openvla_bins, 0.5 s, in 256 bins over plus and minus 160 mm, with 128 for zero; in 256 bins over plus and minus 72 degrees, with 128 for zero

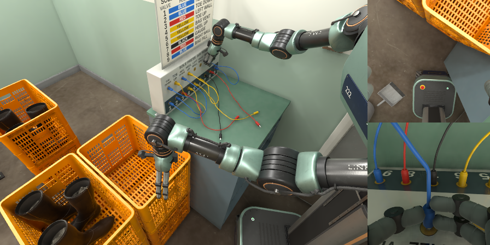R 155 -353 1241, -14 49 86, -59 65 -47, 6, tips 0 -12 130, 12 9 131, -12 11 132. L -58 186 737, 2 70 72, 17 -71 68, 126, tips 0 75 145, 12 -74 147, -12 -74 147. Base. Camera 823, -2 -69 -72

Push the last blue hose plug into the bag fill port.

120 124 133 128 128 128 0 128 131 125 128 125 125 128 124 126 128 128 128 128 128 128 255 128 128 128 128 128 128 128 128 128 128 128 128
